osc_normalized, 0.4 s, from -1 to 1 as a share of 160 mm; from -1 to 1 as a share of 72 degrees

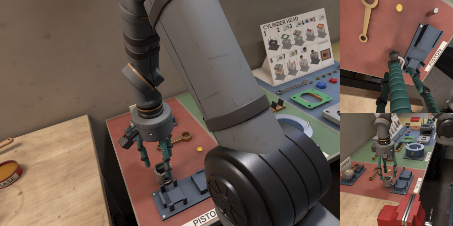R 520 45 80, 0 0 -100, -45 -89 0, 72. Camera 115 137 578, 75 -26 -61, -40 -91 -11

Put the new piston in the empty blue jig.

[-0.001, 0.002, -0.015, -0.002, 0.003, 0.000, -0.12]
